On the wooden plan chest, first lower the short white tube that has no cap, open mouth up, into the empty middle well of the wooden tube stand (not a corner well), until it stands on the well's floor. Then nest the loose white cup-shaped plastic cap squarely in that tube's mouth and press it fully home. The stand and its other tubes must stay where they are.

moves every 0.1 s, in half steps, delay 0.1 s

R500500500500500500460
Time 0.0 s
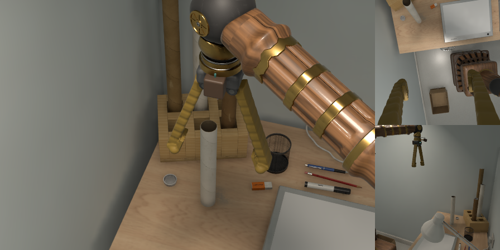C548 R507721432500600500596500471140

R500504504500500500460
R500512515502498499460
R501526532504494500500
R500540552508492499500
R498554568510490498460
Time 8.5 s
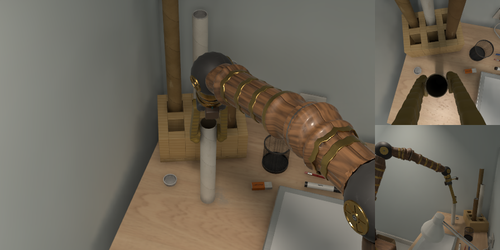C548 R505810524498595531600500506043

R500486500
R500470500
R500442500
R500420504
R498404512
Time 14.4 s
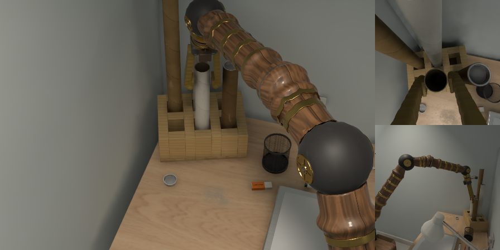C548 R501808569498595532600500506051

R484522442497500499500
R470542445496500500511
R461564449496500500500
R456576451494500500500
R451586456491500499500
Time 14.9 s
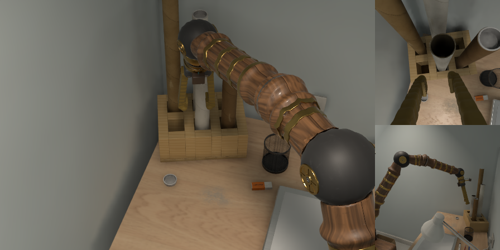C548 R495819555499595530600500506051

R453590459
R454592463494500500500
R457592464492500501500
R461594469492500501500
R464596472494498500500
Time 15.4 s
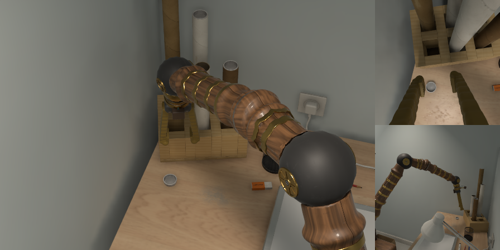C548 R483843544499597524600500505062

R471596477
R480586483496500502500
R489564489
R494538496
R497518499
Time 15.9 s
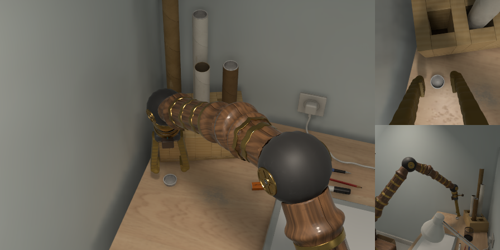C548 R477865540499598521600500506062

hold
hold
hold
hold
R502508499500500500496
R502520499
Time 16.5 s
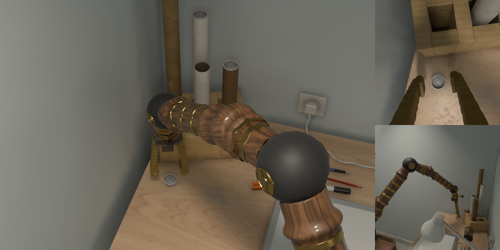C548 R477867540499598521600500506062

R499534498
R499538498
R500534500
R500524500500500500476
R500516500
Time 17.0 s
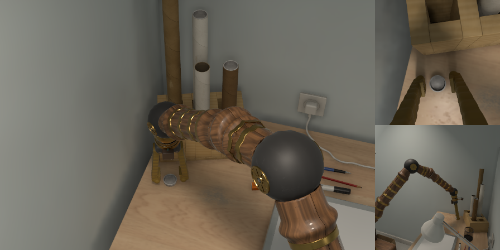C548 R477876540499598521600500506054

hold
hold
R500500500
hold
hold
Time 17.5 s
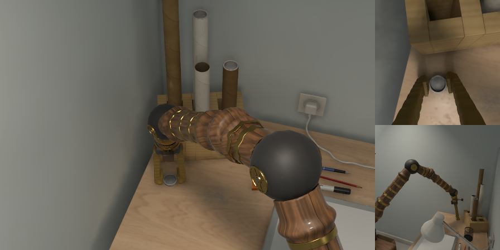C548 R477877540499598521600500506042

R500486500
R500468500
R500444500
R500430500
R500436500
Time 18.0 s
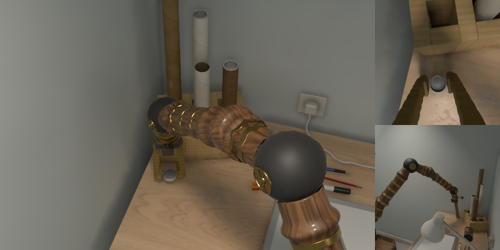C548 R476866540499598521600500506042

R500458500
R500482500
R500492500
hold
hold
R503486503
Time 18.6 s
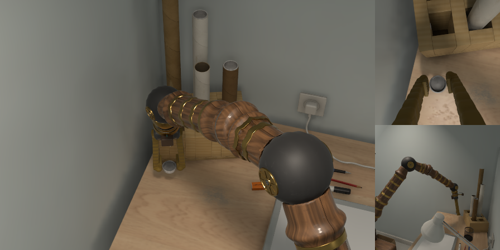C548 R477861540499598521600500506042

R507468506
R513442510
R520420516
R525402518
R526396520
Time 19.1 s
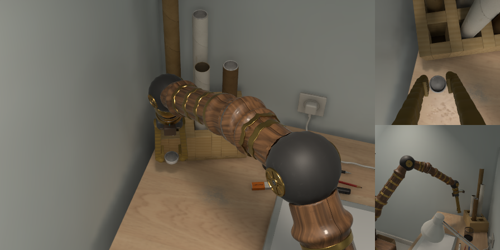C548 R480847542499598521600500506042

R526392521
R526394521
R526394521
R527394523
R528396530
